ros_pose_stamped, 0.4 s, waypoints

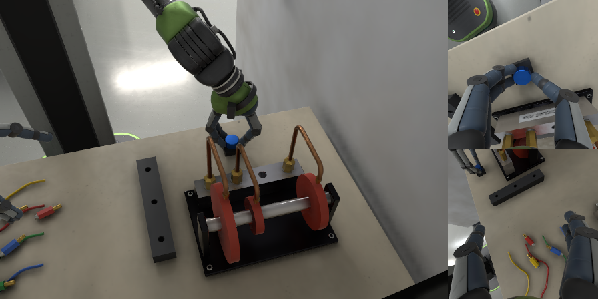R 522 -38 141, 26 63 -73, 87 -48 -11, 126, tips 0 -75 146, 12 74 147, -12 74 147. L 497 343 30, 0 0 -100, 56 83 0, 23, tips 0 21 146, 12 -20 147, -12 -20 147. Base. Camera 1001 100 658, -59 26 -76, 40 92 1
right_pose: {position: {x: 0.5219, y: -0.0381, z: 0.1409}, orientation: {x: -0.812, y: -0.454, z: -0.287, w: 0.227}}
right_gripper: {position: 0.1261}
right_thumb: {thumb_x: 0.0000, thumb_y: -0.0748, thumb_z: 0.1456}
right_index: {index_x: 0.0115, index_y: 0.0736, index_z: 0.1467}
right_middle: {middle_x: -0.0115, middle_y: 0.0736, middle_z: 0.1467}
left_pose: {position: {x: 0.4972, y: 0.3432, z: 0.0298}, orientation: {x: 0.293, y: 0.956, z: -0.001, w: 0.002}}
left_gripper: {position: 0.0234}
left_thumb: {thumb_x: 0.0000, thumb_y: 0.0205, thumb_z: 0.1460}
left_index: {index_x: 0.0115, index_y: -0.0199, index_z: 0.1474}
left_middle: {middle_x: -0.0115, middle_y: -0.0201, middle_z: 0.1470}
base: {forward: 0.0000, left: 0.0000, turn_left: 0.000}

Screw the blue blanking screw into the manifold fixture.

right_pose: {position: {x: 0.5220, y: -0.0379, z: 0.1409}, orientation: {x: -0.812, y: -0.454, z: -0.288, w: 0.228}}
left_pose: {position: {x: 0.4971, y: 0.3432, z: 0.0313}, orientation: {x: 0.293, y: 0.956, z: -0.001, w: 0.002}}
left_gripper: {position: 0.0062}
left_thumb: {thumb_x: 0.0000, thumb_y: 0.0096, thumb_z: 0.1410}
left_index: {index_x: 0.0115, index_y: -0.0106, index_z: 0.1434}
left_middle: {middle_x: -0.0115, middle_y: -0.0121, middle_z: 0.1438}
base: {forward: 0.0000, left: -0.0001, turn_left: 0.000}
